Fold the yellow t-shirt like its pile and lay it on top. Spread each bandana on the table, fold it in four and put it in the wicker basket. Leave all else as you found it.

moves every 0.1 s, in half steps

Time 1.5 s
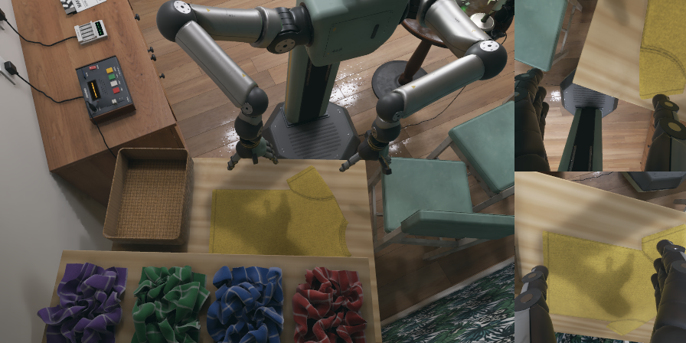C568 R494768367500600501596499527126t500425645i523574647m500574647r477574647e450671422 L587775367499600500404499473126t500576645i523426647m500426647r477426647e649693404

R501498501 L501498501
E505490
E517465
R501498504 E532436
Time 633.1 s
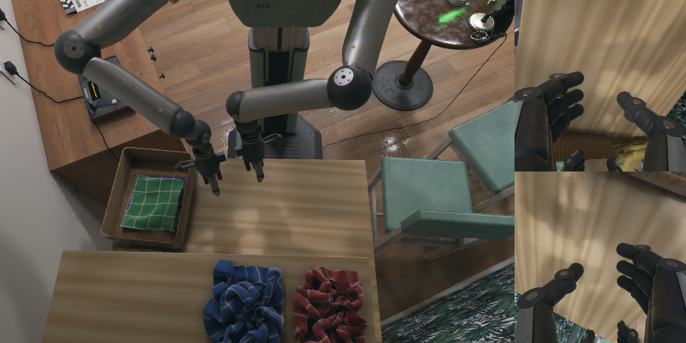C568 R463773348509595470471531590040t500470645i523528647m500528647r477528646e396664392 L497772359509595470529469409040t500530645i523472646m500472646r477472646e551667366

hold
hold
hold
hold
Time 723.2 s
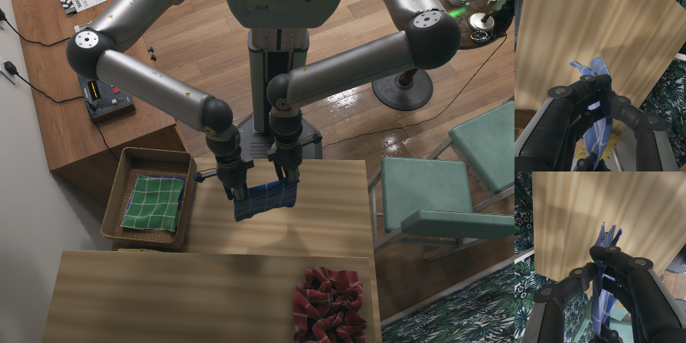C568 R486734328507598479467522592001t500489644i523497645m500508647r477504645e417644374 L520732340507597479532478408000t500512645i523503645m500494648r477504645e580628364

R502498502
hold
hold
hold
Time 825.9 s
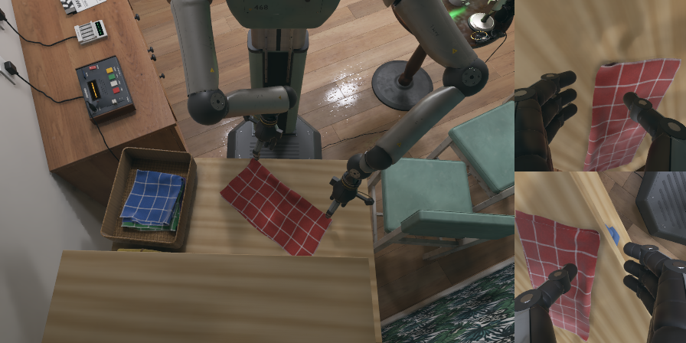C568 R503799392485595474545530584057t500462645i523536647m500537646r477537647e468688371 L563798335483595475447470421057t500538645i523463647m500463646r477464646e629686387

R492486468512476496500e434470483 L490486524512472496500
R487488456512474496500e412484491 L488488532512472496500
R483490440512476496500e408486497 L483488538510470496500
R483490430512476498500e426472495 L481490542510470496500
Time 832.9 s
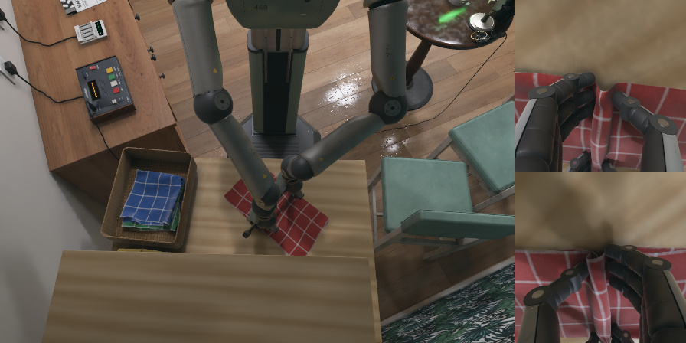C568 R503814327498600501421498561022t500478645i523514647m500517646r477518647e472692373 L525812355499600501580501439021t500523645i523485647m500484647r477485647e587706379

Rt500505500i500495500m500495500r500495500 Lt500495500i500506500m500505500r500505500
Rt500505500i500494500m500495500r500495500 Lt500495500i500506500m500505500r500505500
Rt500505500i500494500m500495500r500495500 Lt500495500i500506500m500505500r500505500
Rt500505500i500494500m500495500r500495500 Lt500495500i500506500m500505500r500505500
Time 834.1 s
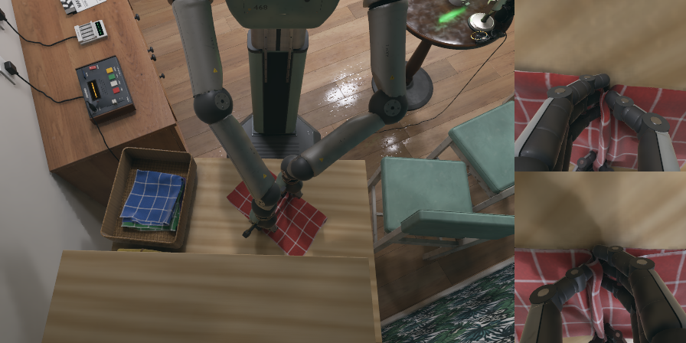C568 R503814327498600501421498561008t500484645i523501647m500509647r477505647e472692373 L525812355498600501580502439003t500515645i523502646m500494647r477498646e587706379

Rt500513495i500493497m500492497r500494497 Lm500507497
hold
Ri500496498 L500502504
hold
Rt500509497
hold
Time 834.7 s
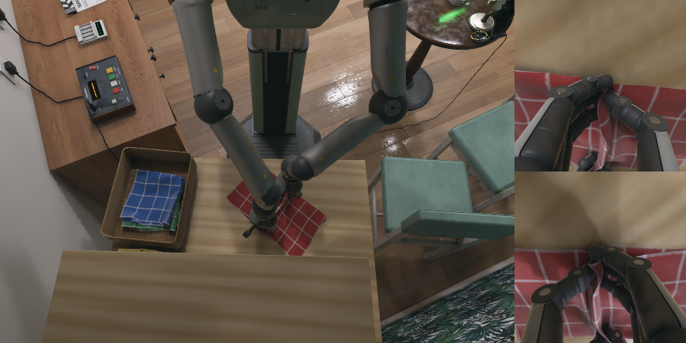C568 R503814327498600501421498561005t500488644i523496645m500510647r477504646e472692373 L525812355498600501580502439001t500513644i523505644m500494647r477500646e587706379

R496502504 L500500504
R496498504 L500496504500502500500
R496492504 L502492504
R496486504500502500500 L502486502500502500500
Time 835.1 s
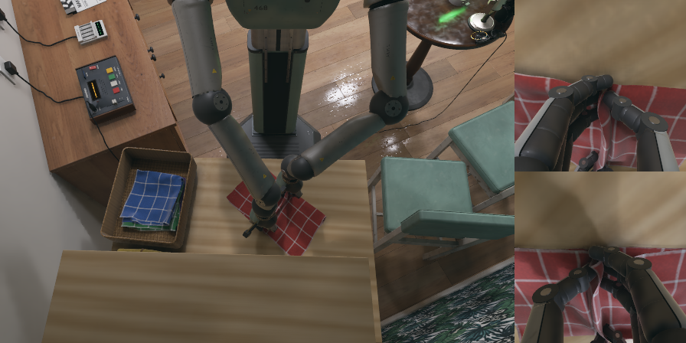C568 R503813327498600501421498561004t500488644i523496645m500511648r477504646e471691372 L525812355498600501579502439001t500512644i523505644m500493647r477500645e588706379

R496480504500504500500 L500480502500502500500
R498476502 L500478504500504498500
R498474502498502498500 L500476504
R498470502 L498472502
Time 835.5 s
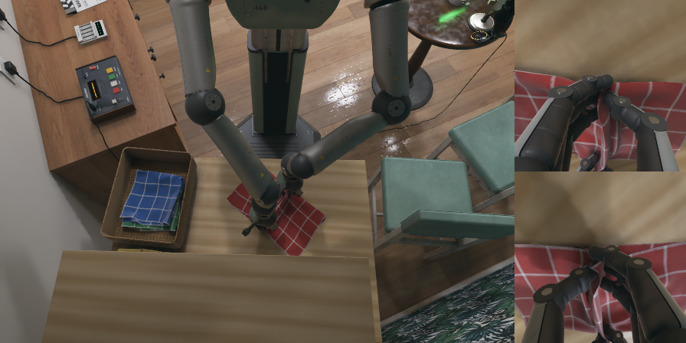C568 R503809327499600501422498563003t500490643i523496645m500511648r477503646e467687370 L525807355499600501578501437001t500512644i523505644m500493647r477500645e589704378

R496468502 L500468502
R498466502 L500466502
R498462502 L500464502
R498458502 L500460504498500498500e504478486
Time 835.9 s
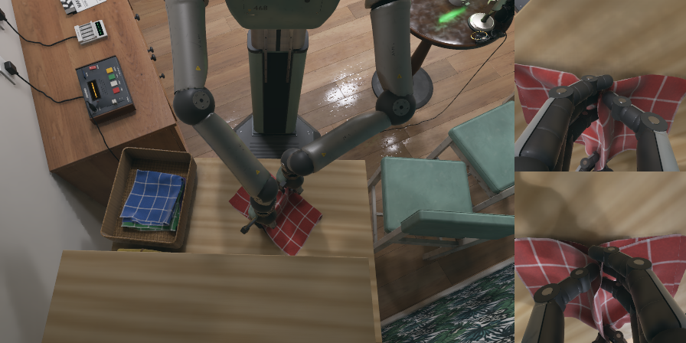C568 R503803327499600501422499563001t500491643i523496645m500509647r477503646e462682368 L525801355499600501578501437001t500512644i523505644m500493647r477500645e591702377

R498454502500500498500 L502456502e504466480
R498454504498502498500 L502456502e502460476
R496454502498502498500 L500456502500500498500e502458476
R498454502500502498500 L500454504500502498500e496458476
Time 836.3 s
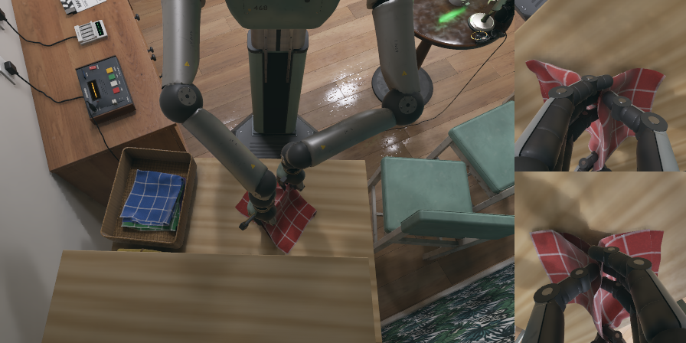C568 R503792327500600499423501563001t500491643i523496645m500509647r477503646e455675366 L525790355500600499577500437001t500512644i523505644m500493647r477500645e592693372

R498454502500504498500 L500452502498504498500e496452476
R496454504498504498500 L502454502498504498500e494450476
R496452504498504498500 L502454500e494450478
R496452502 L500454500500502498500e492450480
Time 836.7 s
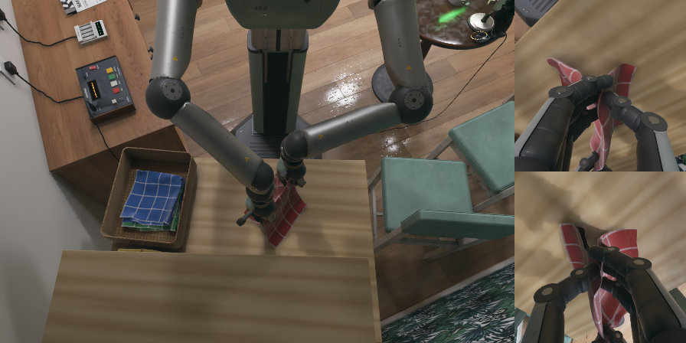C568 R502782327502600498424502565001t500491643i523496645m500509647r477503646e449668365 L526780355501600498576498435001t500512644i523505644m500493647r477500645e592682367

R496454502500504498500 L500454500500504496500e490444480
R494454504498504498500 L502454500498504496500e490444482
R494456504498504498500 L502456500e494448486
R494456504 L500458500500502498500e492448488
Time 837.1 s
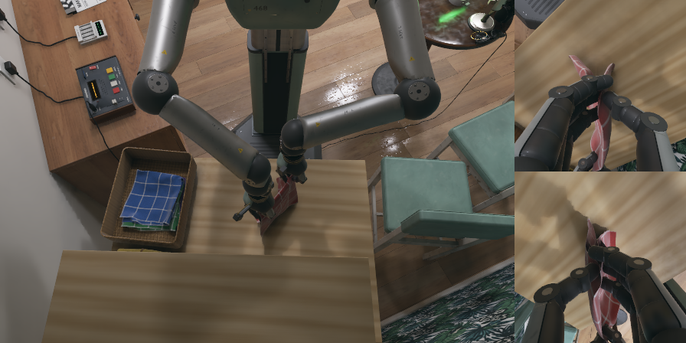C568 R501773327503600497426504567001t500491643i523496645m500509647r477503646e444662364 L526771354503600497574496433001t500511644i523505644m500493647r477500645e590670363

R494458502498506498500 L500458500498506498500e486442488
R494460502496510496500 L500458498496510498500e486440490
R492458502496514496500 L500460498496514496500e482442492
R490458502496516498500 L498460496496516496500
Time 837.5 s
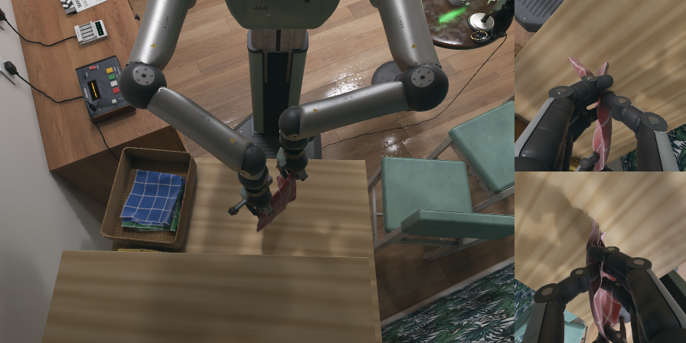C568 R500763327505600494431508572001t500491643i523496645m500509647r477503646e439657365 L525761353505600494569492428001t500511644i523505644m500493647r477500645e587657361

R488462504496516498500 L498460494496514496500e492462498
R488462502496514496500 L496460492496514498500
R486462504496514496500 L494462492496514498500e484450500
R484462504496516498500 L494462490496514496500e482448500
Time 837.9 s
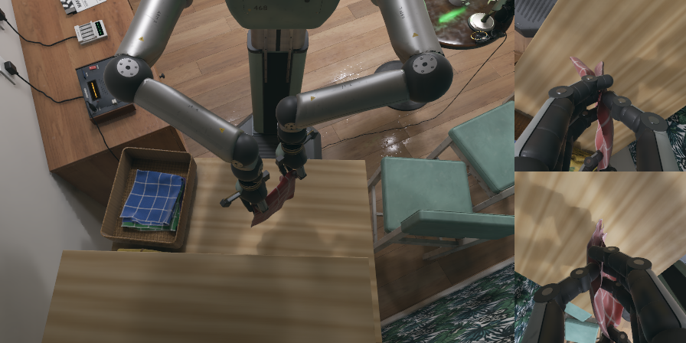C568 R498756327506599491439511578001t500491643i523496645m500509647r477503646e432654367 L525754352506599491561489422001t500511644i523505644m500493647r477501645e585648361

R484460504496516498500 L496462488496516496500e488460502
R484462504496514496500 L494462486496516496500e492470502
R482466504496514496500 L494464486496514496500e492476502
R482464502496514498500 L492464486496514498500e490472504
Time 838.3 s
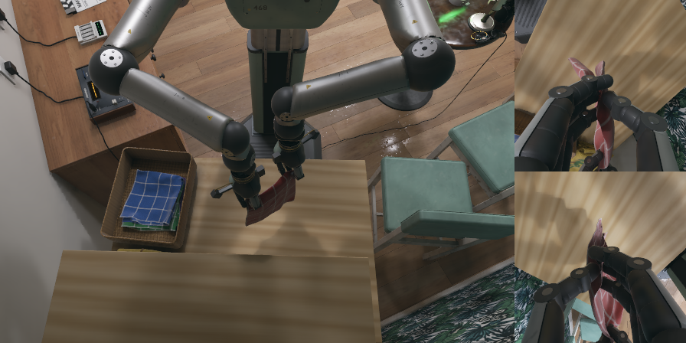C568 R493747327507599486450516585001t500491643i523496645m500509647r477503646e426650369 L523745348507599486550484415001t500511644i523505644m500493648r477501645e582640361

R482466504496514498500 L492466484496514498500e492474504
R482470504496512498500 L494470486496512498500
R484472504496512498500 L494472486496510498500
R486476504498512498500 L494476488496510498500
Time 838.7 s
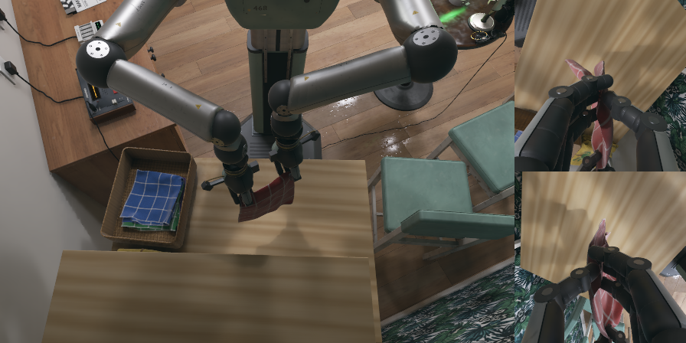C568 R489740328507598482459519589001t500491643i523496645m500509647r477503645e421647371 L521738344507598483541481411001t500511644i523505644m500493648r477501645e581635362

R486478504498510498500 L494478488496510498500
R488480502498508498500 L496480490498508498500
R490482502498506498500 L496482492498508498500
R490484502498506500500 L498486492498506498500e490482504
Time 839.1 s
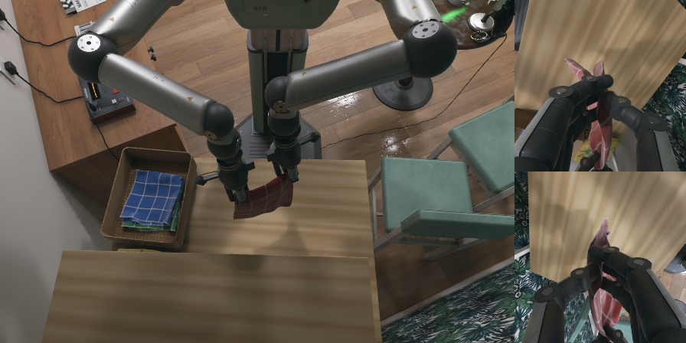C568 R486736328508598480465521591001t500491643i523496645m500509647r477503645e417645373 L520734341507598480535479409001t500511644i523505644m500493648r477501645e579632363

R492486502498506500500 L498488494498504498500e490480504
R494490504498504500500 L500490498498504500500e492482504
R496494504 L500492498e494484504
R498496502500502500500
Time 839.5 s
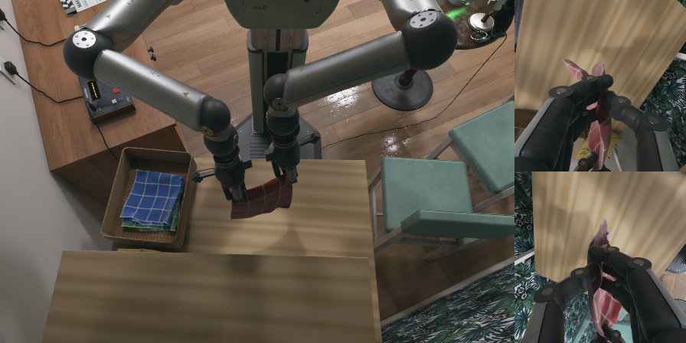C568 R485734328507598479468522592001t500491643i523496645m500509647r477503645e416644374 L519732340507597479532478408001t500511644i523505644m500493648r477501645e578627364

R500498502
hold
hold
hold
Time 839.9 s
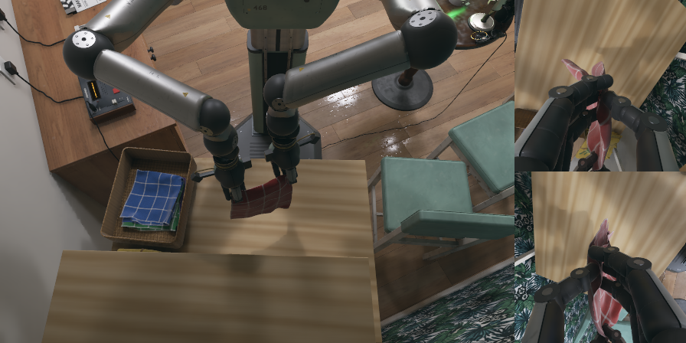C568 R484734328507598479468522592001t500491643i523496645m500509647r477503645e416644374 L519732340507597479532478408001t500511644i523505644m500493648r477501645e577627364

hold
hold
hold
hold
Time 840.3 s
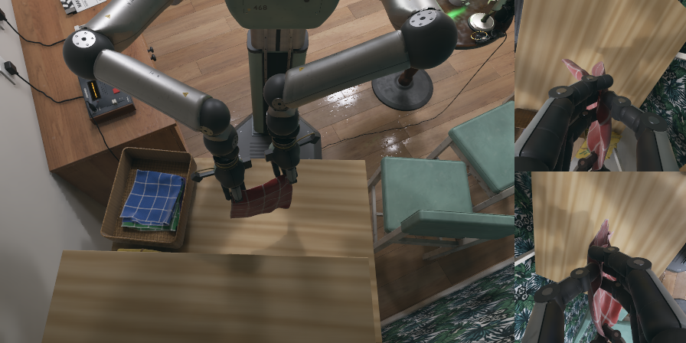C568 R484734328507598479468522592001t500491643i523496645m500509647r477503645e416644374 L519732340507597479532478408001t500511644i523505644m500493648r477501645e577627364

R502498502
hold
B502497493
B507491479
